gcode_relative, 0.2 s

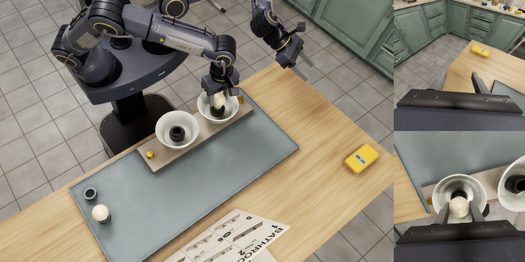R 476 103 133, 0 0 -100, -17 -99 0, 45. L 583 404 178, 74 38 -56, 46 -89 0, 60. Base. Camera 948 -348 1006, -41 31 -86, 59 80 1

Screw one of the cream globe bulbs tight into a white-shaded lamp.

T1 G91 G1 X-0.1 Y0.0 Z-0.4 A0.0 B0.1 C-24.1 S39.6
